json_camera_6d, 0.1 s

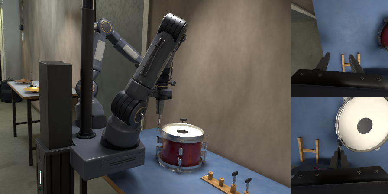R 71 75 1281, -6 98 19, 74 17 -65, 6. L -37 22 1552, -6 98 19, 43 20 -88, 55. Base. Camera 575, 6 -98 -19
{"right": {"position": [0.071, 0.075, 1.281], "rotation": [0.670, -0.106, 0.735, 0.740, 0.172, -0.650], "gripper": 0.006}, "left": {"position": [-0.037, 0.022, 1.552], "rotation": [0.898, -0.028, 0.438, 0.435, 0.200, -0.878], "gripper": 0.055}, "base": [0.000, 0.000, 0.000]}

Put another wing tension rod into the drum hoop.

{"right": {"position": [0.071, 0.079, 1.282], "rotation": [0.670, -0.110, 0.734, 0.741, 0.166, -0.651], "gripper": 0.000}, "left": {"position": [-0.037, 0.022, 1.552], "rotation": [0.898, -0.028, 0.438, 0.435, 0.200, -0.878], "gripper": 0.055}, "base": [0.000, 0.000, 0.000]}
